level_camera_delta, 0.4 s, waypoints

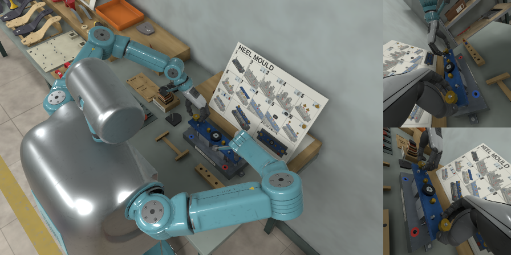R 166 1059 736, 0 100 -1, 25 1 97, 30, tips 15 24 124, 24 69 125, 6 70 126. L 13 1058 918, -1 100 1, -87 -2 49, 30, tips 15 -24 125, 24 -69 126, 6 -69 125. Base. Camera 1176, 0 78 63, 100 1 0

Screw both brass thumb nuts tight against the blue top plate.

R502499502501443500499t500500500i500501500m500500500 L499499497499443499501t500500500i500500500m500500500 B500500500
